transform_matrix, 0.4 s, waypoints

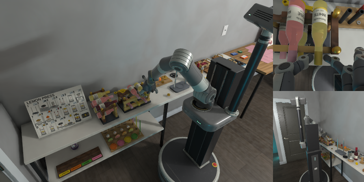R 253 -427 944, -3 -41 -91, -100 1 3, 27, tips 0 -26 175, 30 108 170, 0 24 177, -30 99 174. Base. Camera 911 565 1906, -39 -68 -62, -86 50 -1
matrix: 0.006 -0.999 -0.035 0.253 -0.911 0.009 -0.413 -0.427 0.413 0.034 -0.910 0.944; gripper: 0.027; thumb: 0.000 -0.026 0.175; index: 0.030 0.108 0.170; middle: 0.000 0.024 0.177; ring: -0.030 0.099 0.174
base: 0.000 0.000 0.000

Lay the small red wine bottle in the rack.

matrix: 0.006 -0.999 -0.034 0.251 -0.911 0.008 -0.413 -0.427 0.413 0.034 -0.910 0.969; gripper: 0.033; thumb: 0.000 -0.029 0.176; index: 0.030 0.119 0.161; middle: 0.000 0.027 0.178; ring: -0.030 0.121 0.160
